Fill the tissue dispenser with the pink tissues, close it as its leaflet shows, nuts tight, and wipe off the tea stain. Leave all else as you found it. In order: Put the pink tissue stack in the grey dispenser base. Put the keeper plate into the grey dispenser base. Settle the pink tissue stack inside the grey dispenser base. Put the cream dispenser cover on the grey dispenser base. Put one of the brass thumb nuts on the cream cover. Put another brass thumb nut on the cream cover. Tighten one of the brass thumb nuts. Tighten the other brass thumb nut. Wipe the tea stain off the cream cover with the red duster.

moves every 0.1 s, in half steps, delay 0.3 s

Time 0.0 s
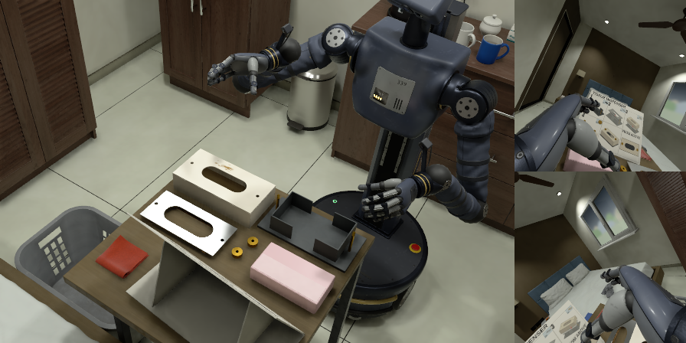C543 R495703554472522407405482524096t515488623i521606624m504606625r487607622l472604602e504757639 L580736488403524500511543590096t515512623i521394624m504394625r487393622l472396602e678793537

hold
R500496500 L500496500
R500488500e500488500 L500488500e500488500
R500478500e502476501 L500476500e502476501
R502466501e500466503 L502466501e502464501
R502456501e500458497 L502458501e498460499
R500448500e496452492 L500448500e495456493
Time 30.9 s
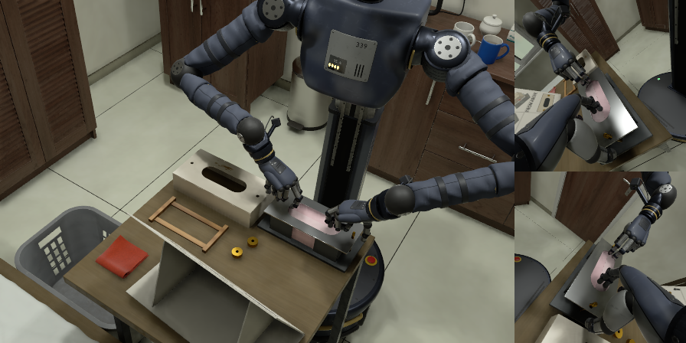C543 R531770520500600500584500446068t515506624i524588625m506588625r490540566l479539560e460723592 L575771492499600500584501446076t515498624i524408626m506405625r490459566l479460559e669700484

R393484565482500506500 L396480565491500517500
R392490563486498505500 L396486562493500513500
R394494562 L396494562
R392500560504500499500 L395500561502500499500
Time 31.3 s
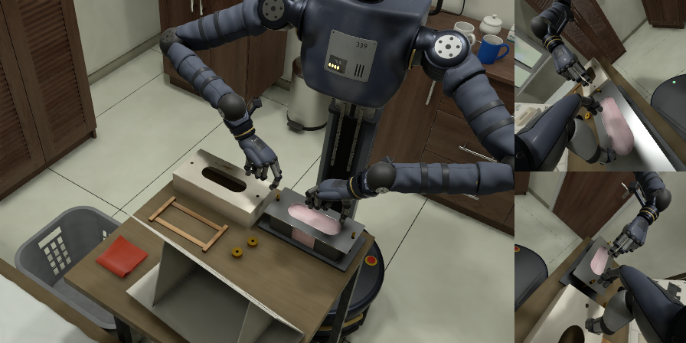C543 R514762530496599489584497446067t515506624i524588625m506588625r490540566l479539560e451707607 L558763501490599495584506446074t515498624i524409626m506409625r490459566l478461560e661702480

R388506558512500496500 L392504560505500491500
R390510557515500493500 L391508559506500485500
R393512557517500492500 L393510557508500484500
R411520548515500493500 L412520550506500485500
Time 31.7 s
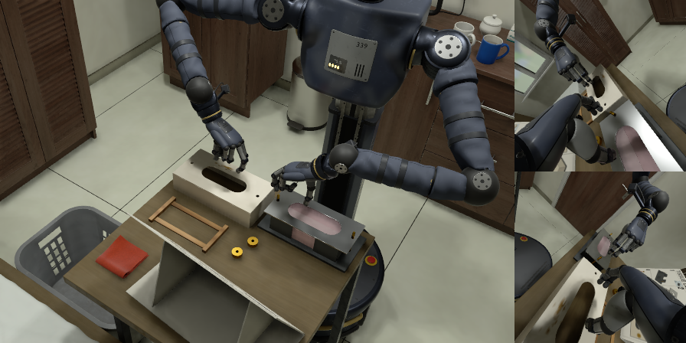C543 R491761542495599487584497446067t515506624i524587625m506588625r490540566l479539560e447681625 L535762514488599494584507446074t515498624i524409626m506409625r490459566l478461560e639713478

R445540530512500496500 L444540533504500492500
R477546516 L475546514502500496500
R494526505 L494528502
hold
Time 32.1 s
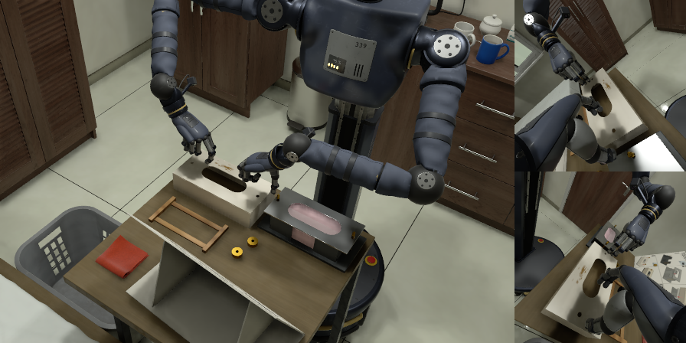C543 R469765554500600498584499446067t515506624i524587625m506588625r490540566l479539560e448671629 L514766525500600499584500446074t515498624i524409626m506409625r490459566l478461560e610718481

R503500500
hold
R501508502t500497500i500503500m500503500 L501508502
R502526499 L502526499
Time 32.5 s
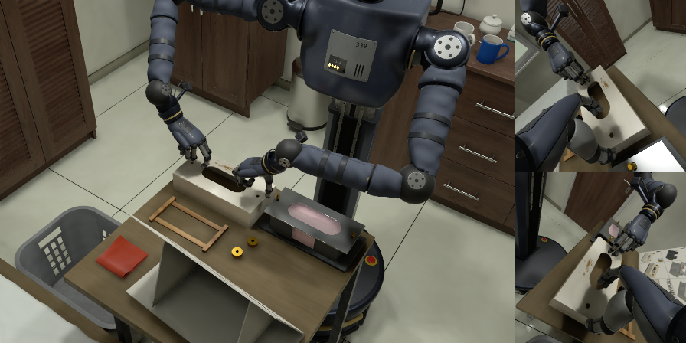C543 R468770555500600500584500446067t515506624i524587625m506588625r490540566l479539560e448675628 L513771526501600500584499446074t515498624i524409626m506409625r490459566l478461560e606720484

R504538499 L502536499
R503534500 L500534497
R500524500 L500524500
hold
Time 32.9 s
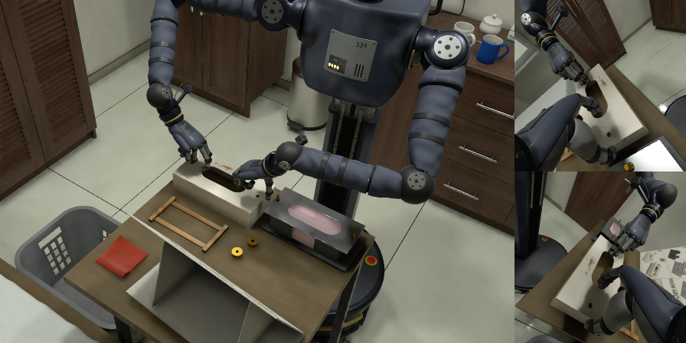C543 R468774555500600500584500446072t514503624i524590625m506590625r490540566l479539560e448677627 L513774526501600500584499446074t515498624i524409626m506409625r490459566l478461560e606721485

hold
hold
hold
Rt501503500i500497500m500497500 Lt500497500i500502500m500503500
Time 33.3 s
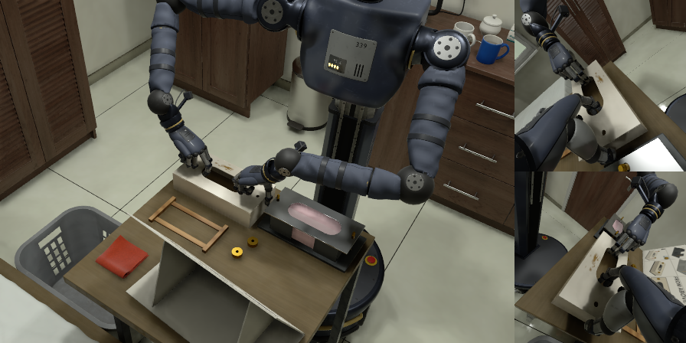C543 R468778555500600500584500446073t514503624i524590625m506591625r490540566l479539560e448681626 L513778526501600500584500446074t515498624i524409626m506409625r490459566l478461560e607723486

Rt501511500i500489500m500489500 Lt500489500i500511500m500512500
Rt501504500i500498500m500498500 Lt500489500i500511500
Rt500501500i500499500m500498500 Lt500496500i500501500m500501500r500500499l501500499
Rt500501500i500499500m500498500 Lt500494500i500501500m500500499r500500497l501499498
Rt500506500i500495500m500495500r500500499l500500499 Lt501490500i500502500m500502499l501500497
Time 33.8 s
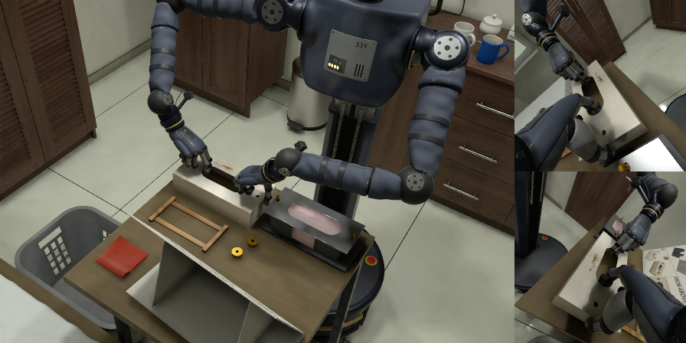C543 R468778555500600500584500446061t515508625i524584625m506585625r490540566l479539560e448681626 L513778526500600500584500446061t515491625i524416626m506416626r490459566l478461560e607723486

Rt500511500i500493500m500494499r500500497l501500497 Li500504500m500504499r500500497l501500497
Rt500512500m500494499 Lt501490499i499507499m500507499r500500497l501500498
R500498500t501512499i499494500m500494499r500500497l501501497 L500498500l501500498
R500486500r500500497l501500497 L500486500t500490499r500500497l500500498
